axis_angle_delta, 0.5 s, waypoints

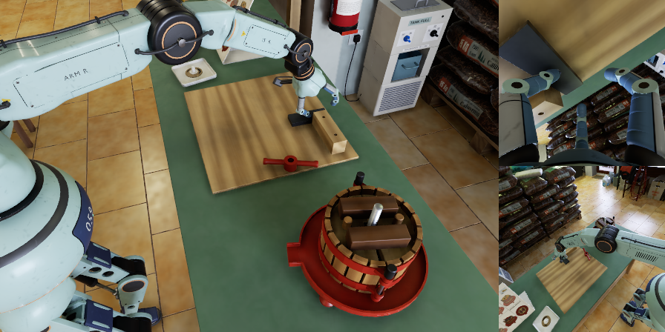R 742 264 798, 42 15 -90, 79 43 44, 77, tips 0 -46 146, 41 23 147, -41 23 147. Base. Camera 319 -538 1491, 16 65 -74, 96 -28 -3

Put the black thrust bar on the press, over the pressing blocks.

position: -4.6 0.3 -0.5; rotation: -0.40 0.92 0.00 3.9; gripper: 7.8; thumb: 0.0 -0.2 0.1; index: 0.0 0.0 0.0; middle: 0.0 0.0 0.0
base: 0.0 0.0 0.0
